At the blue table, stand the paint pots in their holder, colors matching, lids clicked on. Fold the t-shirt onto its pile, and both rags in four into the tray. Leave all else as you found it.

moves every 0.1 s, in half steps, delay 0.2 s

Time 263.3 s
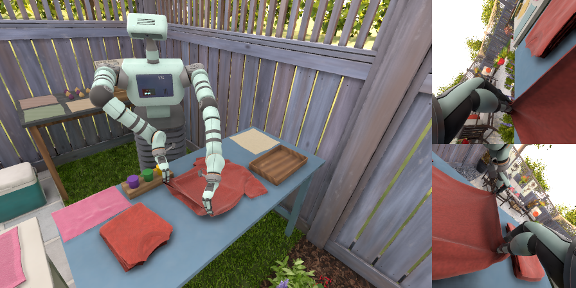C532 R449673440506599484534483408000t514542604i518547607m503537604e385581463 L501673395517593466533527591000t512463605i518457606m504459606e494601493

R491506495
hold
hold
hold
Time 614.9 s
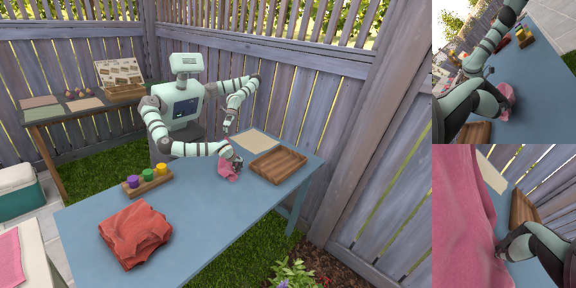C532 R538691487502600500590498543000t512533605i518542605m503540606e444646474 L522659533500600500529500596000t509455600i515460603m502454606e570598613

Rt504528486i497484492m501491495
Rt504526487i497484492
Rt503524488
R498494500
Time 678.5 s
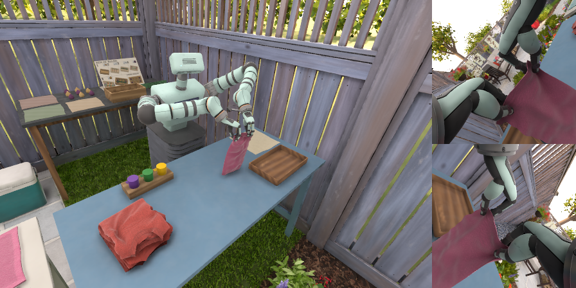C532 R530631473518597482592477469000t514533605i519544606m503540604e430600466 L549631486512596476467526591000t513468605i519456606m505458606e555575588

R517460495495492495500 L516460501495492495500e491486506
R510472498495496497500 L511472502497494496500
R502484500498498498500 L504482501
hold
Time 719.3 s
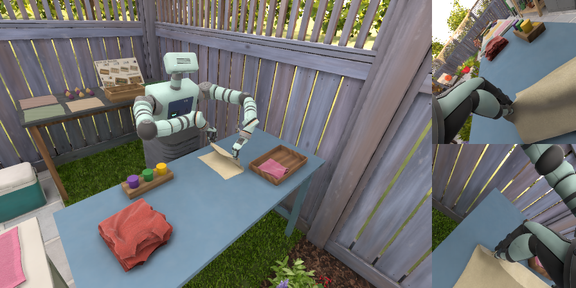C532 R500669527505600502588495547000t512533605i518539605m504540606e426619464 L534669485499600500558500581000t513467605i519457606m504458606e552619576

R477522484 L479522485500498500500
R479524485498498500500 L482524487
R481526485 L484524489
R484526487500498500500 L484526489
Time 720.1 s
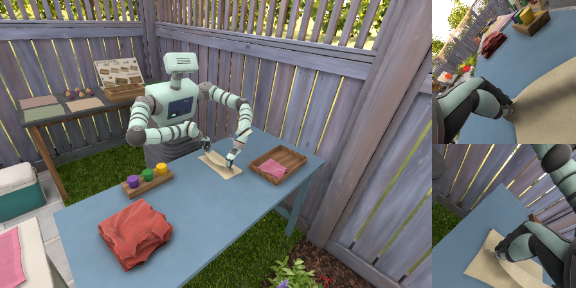C532 R492681519504600502587495549000t512533605i518539605m504540606e414626461 L526681479499600500556500583000t513467605i519457606m504458606e547626569

R493530497 L493530497e488518488
R496522499 L496522501e490512489
R496512501 L498510500
R498504502 L496504503
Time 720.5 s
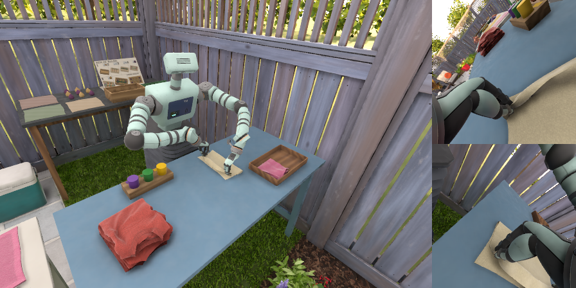C532 R490689518504600502587496549000t512533605i518539605m504540606e411631461 L525689477500600500556500583000t513467605i519457606m504458606e545630567

hold
R500498502500498500500
hold
hold
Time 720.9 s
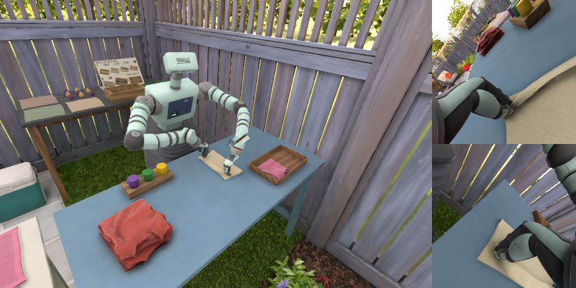C532 R490690518504600502587496549000t512533605i518539605m504540606e411632461 L524689477500600500556500583000t513467605i519457606m504458606e544630566

R498496500t504529485 L498500500i497518491
R494496499t503519491i499493496m500498496 L496500499t502481492i498509496m499503497
R494498499t501497498i500511501m499514499 L496500499t501503498i499491500m499488499
R494498499t501482499i500524501m500520499 L498500498t500518500i500480500m499477501
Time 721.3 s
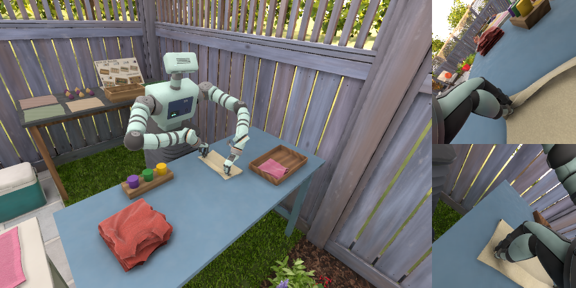C532 R490690517504600502587496550000t512533605i518539605m504540606e411632461 L524689477500600500556500583000t513467605i519457606m504458606e544630566

R494496499t501478500i500527501m500523500 L495496497t500522500i500481500m500481500
R492496499i499519499 L493496497i500483499m500487499
R492498499t500492500i500507499m500508500 L493496497t500508499i500493499
R494498499 L495496497t500502500
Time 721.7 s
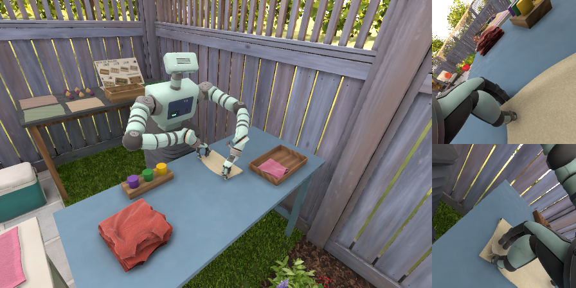C532 R488690516504600502587495550032t513518604i518563606m503561605e409632461 L524690475500600500556500583032t513482605i518439606m503438606e543631565

R494498499 L495496497m500499500
R494498499 L495496497
R494496499 L495496497
R494496499 L496496499
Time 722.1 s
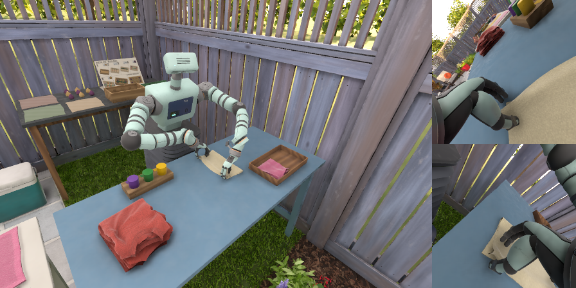C532 R487690516504600502587495550040t513513604i518566605m503566605e408632461 L523690474500600500556500583040t512487605i518435605m503435605e542631564

R494498499 L496496499
R494498499 L496496499
hold
hold
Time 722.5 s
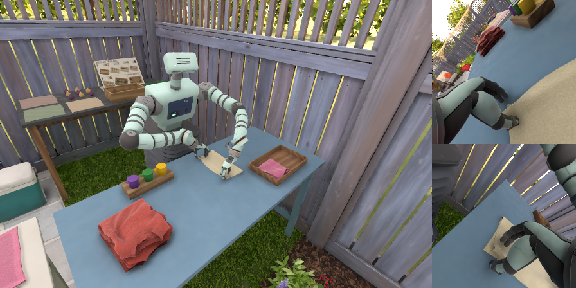C532 R486690515504600502587496550040t513513604i518566605m503566605e406631461 L522690473500600500556500583040t513487605i518435605m503435605e541631563

hold
hold
hold
L501498506
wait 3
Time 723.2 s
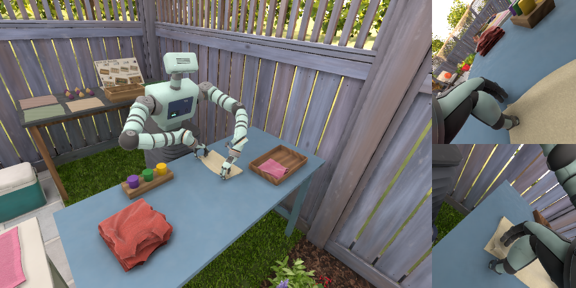C532 R485690515504600502587496550040t513513604i518566605m503566605e406631460 L522690473500600500556500583040t513487605i518435605m503435605e541631563

R498484502t500501500i500499500m500499500 L498484502t500501499i500499500m500499500
R500472502500502500500 L501470504500498502500
R507462493500508500500 L508460511500494502500t500501500
R515458481500514500500 L517460515500492500500
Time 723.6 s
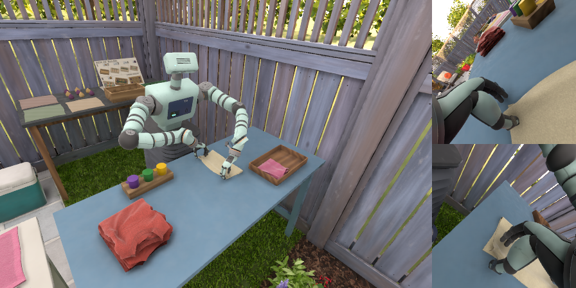C532 R485688515504600502587495549039t513513604i518565605m503565605e406630460 L522688473500600500556500583040t513487604i518434605m503434605e541630563

R522468472500522502500 L523468516500486500500
R526478463498530502500 L525480518500480500500
R530484459498532502500 L528486520500478500500
R531486458498534502500 L528488522500478500500e518476521
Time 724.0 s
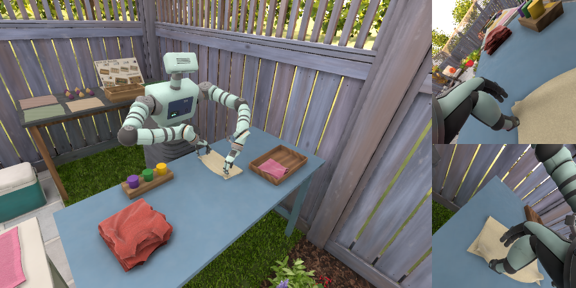C532 R489681510503600502593496537038t513514604i518565605m503565605e406625460 L526681476500600500548500588042t512488605i518434605m503434605e545625566

R530486459498534502500 L528490524500476500500
R530486460498532502500 L528490524500476500500
R534488460498532502500 L526492522500478500500
R536492461500534502500 L524496522500480500500
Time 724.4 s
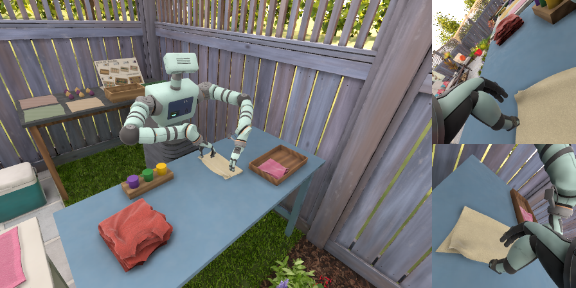C532 R496679500501600501599498513038t513514604i518565605m503565605e408623460 L532680480500600500532500595042t512488605i518434605m503434605e549619572

R542500462500534502500 L520498521500482502500
R548506461500534500500 L515500520502482502500
R553510463502532498500 L514504520502484502500
R553512467502532498500 L513504518500484502500
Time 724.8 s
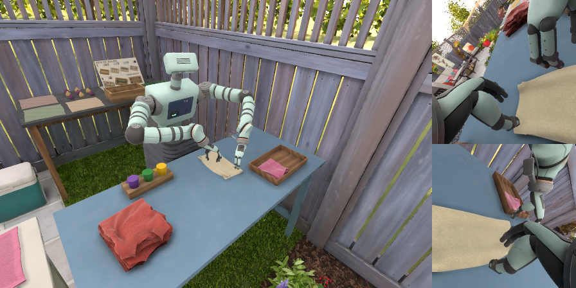C532 R505678491500600501599501487038t513514604i518565605m503565605e414623461 L538679484499600500517500599042t512488605i518434605m503434605e552616577

R555514466500534498500 L511506518500484502500
R555514466500534498500 L510508521502484502500
R552512469502532498500e552510520 L510508521502484502500
R548512472502528498500 L507506517502486502500
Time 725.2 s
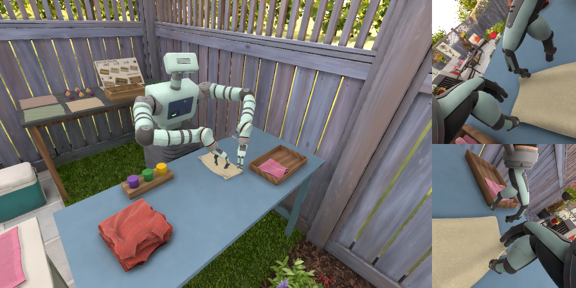C532 R517682482501600503593500463038t513514604i518565605m503565605e424626463 L541681488497600501504499600042t512488605i518434605m503434605e554613579

R537508478500522500500 L504504513502490500500
R522504486500514500500 L504502510500494500500e497494496
R509500494500506498500 L501500506500496500500e497498496
hold
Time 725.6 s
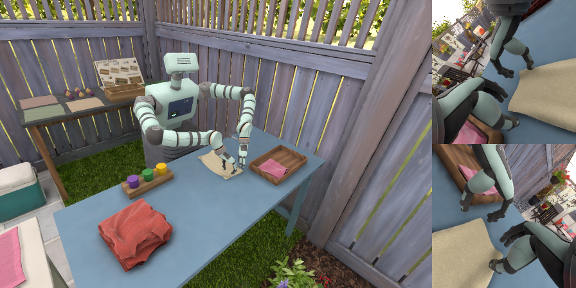C532 R526684477501600504584501446038t513514604i518565605m503565605e434628467 L543683491496600502495498600042t512488605i518434605m503434605e555612581

hold
hold
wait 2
L496496501
hold
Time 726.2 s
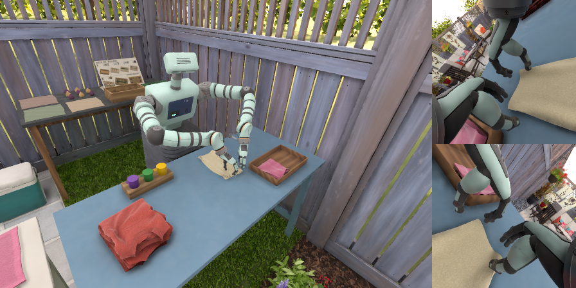C532 R527685476502600504583500445038t513514604i518565605m503565605e435628468 L543684491496600502494498600042t512488605i518434605m503434605e554611581

hold
hold
R498502502
R498506502
R498512502500500502500
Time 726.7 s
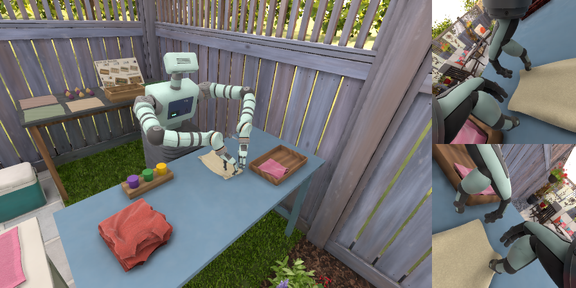C532 R527685476502600504583500445038t513514604i518565605m503565605e435628468 L543683491496600502494498600042t512488605i518434605m503434605e554611581

R498518502
R498522502500500502500
R498520502
R498514502
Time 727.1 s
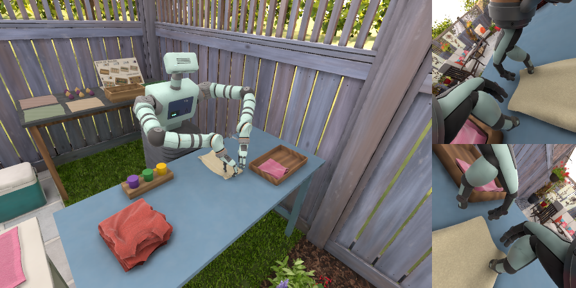C532 R527689476501600504583502445038t513514604i518565605m503565605e435630468 L543683491496600502494498600042t512488605i518434605m503434605e554611581

R498510502
hold
hold
Rm500501500
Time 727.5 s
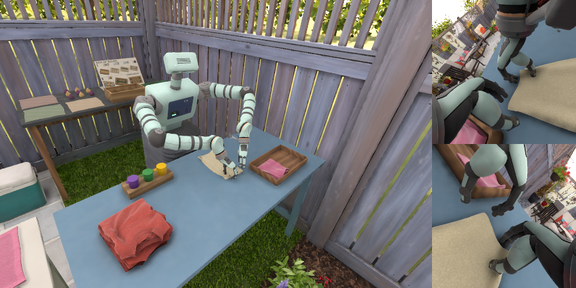C532 R527692476501600504583502445038t513514604i518565605m503565605e436632469 L543683491496600502494498600042t512488605i518434605m503434605e554611581

L498498500
hold
Rm501501501
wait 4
Rt500499500m500501501
hold
hold
hold
R495502505502500502500t500502501i500498501m500498501
R493502505t500505500i500496500m500495500
R491502506i500495500m500495500
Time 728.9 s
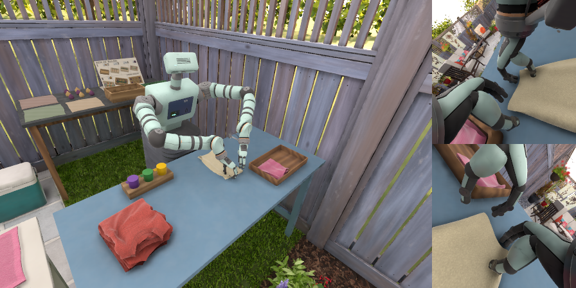C532 R527692476501600504583502444039t513513604i518565605m504564605e436633469 L543684491496600502494498600042t512488605i518434605m503434605e554611581

R491502508t500505500i500494500m500495500
R491502508500500500500t500504500i500495500m500495500
R491502506t500504500i500495500
R489500506t501504500i500494500m500495500
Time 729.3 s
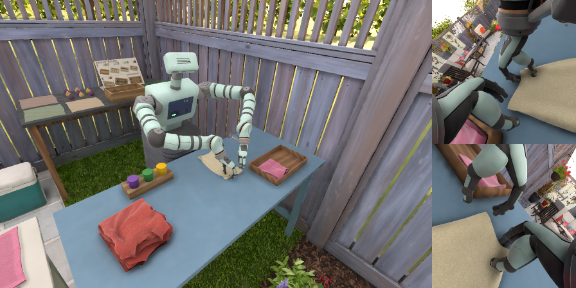C532 R526692477500600505583502444030t512518604i518560605m503561605e435632469 L543684491496600502494498600042t512488605i518434605m503434605e554611581

R491500506t501503500i500495500m500495500
R491500506t500503500i500495500m500495500
R491500506i500494500m500495500
R491500506t500502501i500494500m500495500
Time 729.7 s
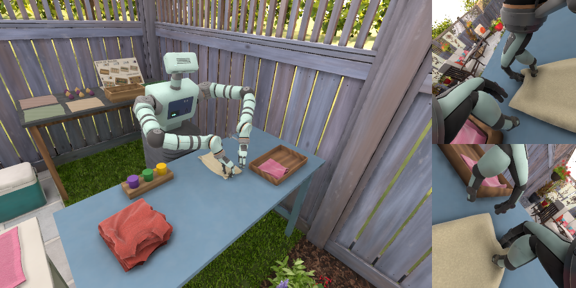C532 R525692478500600504583502445018t513524604i518554606m504556605e434632468 L543684491496600502494498600042t512488605i518434605m503434605e554611581

R493500505t500502501i500494500m500495500
R495500505t500503500i500494499m500495500
Rt500504500i500493499m500495500
Rt500504500i500494499m500495500
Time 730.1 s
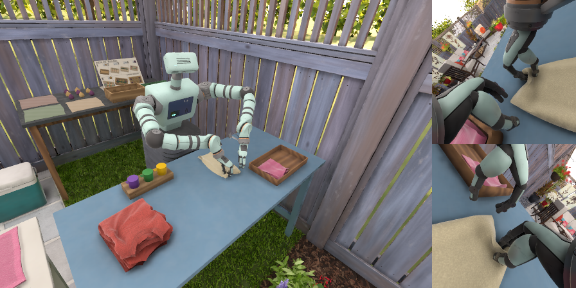C532 R523692479500600504583502444008t513528604i518548606m504550605e433632468 L543683491496600502494498600042t512488605i518434605m503434605e554611581

Ri500494499m500495500
Rt500501500i499494499m500495500
Ri499498499m500494499
Rt500501499m500494499
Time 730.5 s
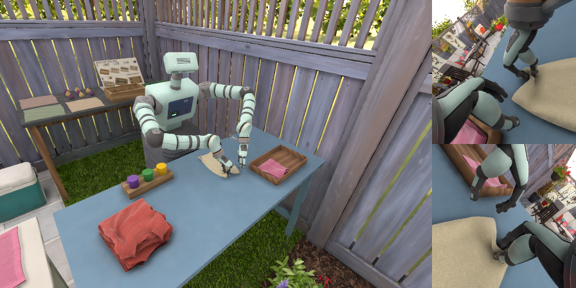C532 R523692479500600505583502444003t513529605i519544606m504545606e433632468 L543683491496600502494498600042t512488605i518434605m503434605e554611581

Rt501513496i499492497m500496498
Rt502524492i498486494m501494496
Rt504531486i498481490m501492494
hold
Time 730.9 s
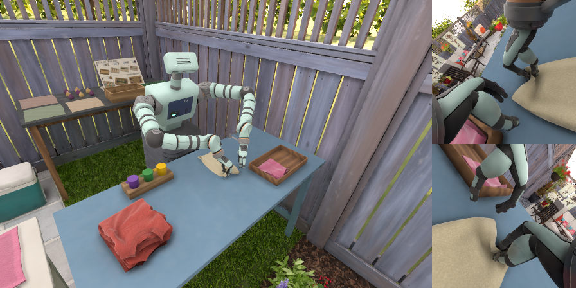C532 R523692479500600505583502444001t513528605i518541605m503541606e433632468 L543684491496600502494498600042t512488605i518434605m503434605e554611581

Rt503530486i496481490m500490494
hold
hold
hold
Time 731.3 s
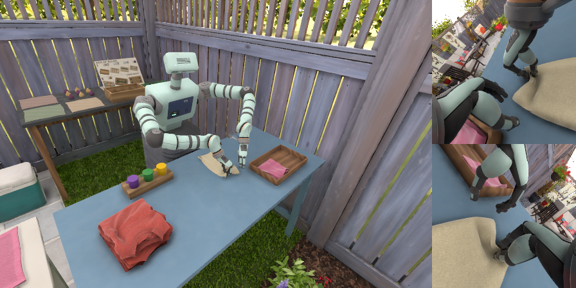C532 R523692479500600505583502444000t513530605i518542606m505542606e433632468 L543683491496600502494498600042t512488605i518434605m503434605e554611581

R496502503502500498500 L496498499t500499500
R496502503503500495500 L493500495t501495499i500503500m500501500
R496502501507500493500 L486500488500498500500t500498500i500502500m500502500
R496500499510500488500 L481502483500496500500t500495500i500503500
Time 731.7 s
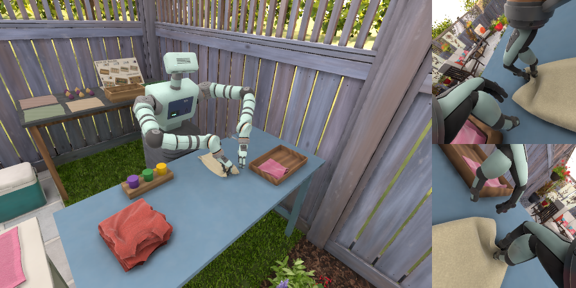C532 R523692479501600505583502444000t513530605i519542606m507542605e433632467 L542684490496600502494498600041t512488605i518434605m503434605e554611581

R496500499512500486500 L479504481t500501500i500500501
R496500501512498486500 L481506483500498500500t500501500
R496500501508498488500 L486512486i500499500
R498500502505500493500 L491520493500498500500
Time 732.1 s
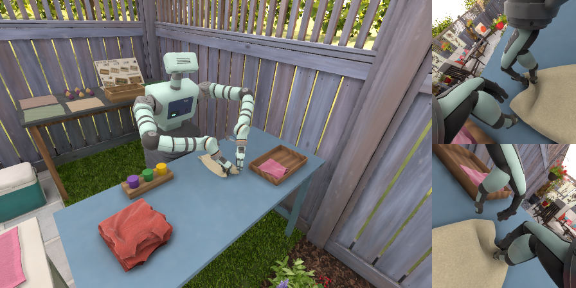C532 R523691479510599513583499445000t513530605i519542606m507542605e429634466 L539685487496600502492498600036t513485604i518436606m503436605e552612577

L494524499
L498524500
L498518502
L498510502
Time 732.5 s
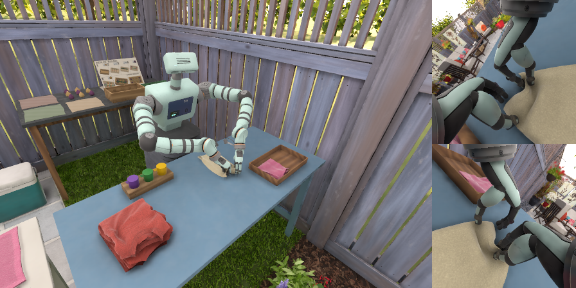C532 R523691479514598516583497445000t513530605i519542606m507542605e426636465 L537690485496600502491498600038t513486604i518435605m503436605e551615574

hold
hold
hold
L499502506t500495500i500505500m500504501
L499502508
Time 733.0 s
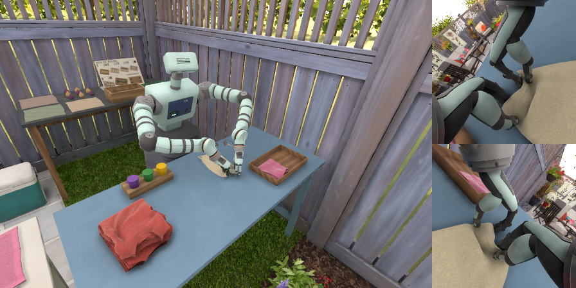C532 R523691479514598516583497445000t513530605i519542606m507542605e426636465 L537692485496600502491498600038t513486604i518435605m503436605e550616573

L498502511500500500500t500495500i500505500
L498502512t500496500i500505500m500505500
L498502512t500496500i500505500m500505500
L498502511t500497500i500505500m500505500
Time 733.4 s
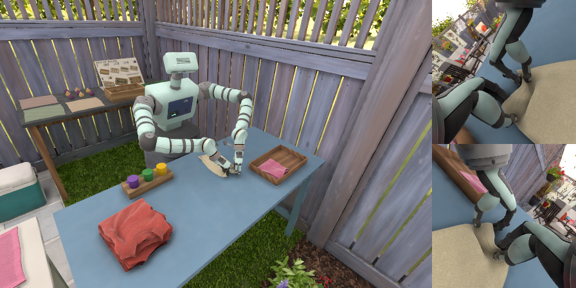C532 R523691479514598516583497445000t513530605i519542606m507542605e426636465 L537692486496600501491498600030t513481604i518440605m503439605e551616574

L498502511t500497500i500505500m500505500
L498502511t500497500i500505500m500505500
L498500512i500505500m500505500
L498500512t500498501i500505500m500505500
